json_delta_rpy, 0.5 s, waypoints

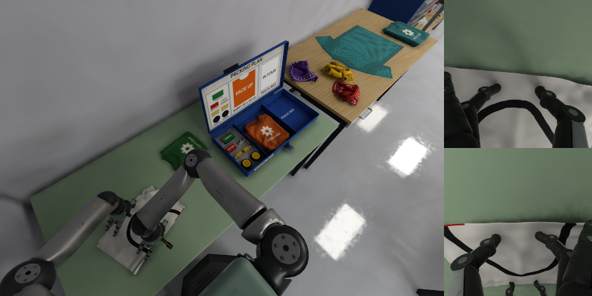R 444 24 23, 16 4 -99, -29 96 -1, 57, tips 0 -38 145, 23 102 129, 0 37 147, -23 102 130. L 629 85 22, 18 4 -98, 31 -95 1, 57, tips 0 38 145, 23 -102 129, 0 -36 146, -23 -103 129. Base. Camera 153 -86 1053, 38 -36 -85, -66 -75 3

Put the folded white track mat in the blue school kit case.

{"right": {"position": {"x": 0.6, "y": 0.2, "z": -5.1}, "grip": 0.46, "thumb": {"thumb_x": 0.0, "thumb_y": -0.2, "thumb_z": 0.1}, "index": {"index_x": 0.0, "index_y": -0.7, "index_z": 0.5}, "ring": {"ring_x": 0.0, "ring_y": 0.6, "ring_z": -0.3}}, "left": {"position": {"x": 0.4, "y": 0.4, "z": -6.0}, "grip": 0.46, "thumb": {"thumb_x": 0.0, "thumb_y": 0.2, "thumb_z": 0.0}, "index": {"index_x": 0.0, "index_y": -0.5, "index_z": -0.3}, "middle": {"middle_x": 0.0, "middle_y": -0.4, "middle_z": 0.0}, "ring": {"ring_x": 0.0, "ring_y": -0.5, "ring_z": -0.6}}, "base": {"forward": 0.1, "left": 0.1, "turn_left": 0.0}}
